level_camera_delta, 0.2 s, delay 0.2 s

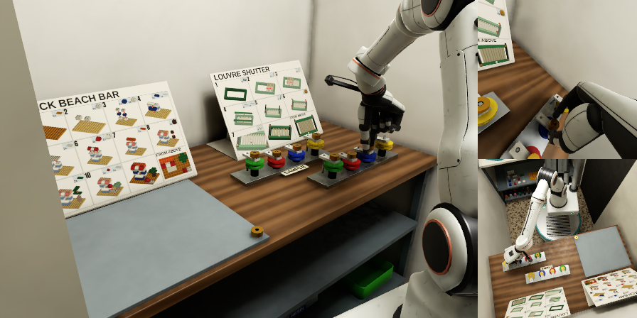R 400 431 1066, 0 100 0, 66 0 75, 15, tips 19 41 177, 26 92 178, 9 63 99, -14 59 88, -31 58 80. Base. Camera 1330, 0 41 91, 100 1 0

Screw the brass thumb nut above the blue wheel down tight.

R500500500500500500485t488514500i513487499m500500500r500500500l500500500 B500500500
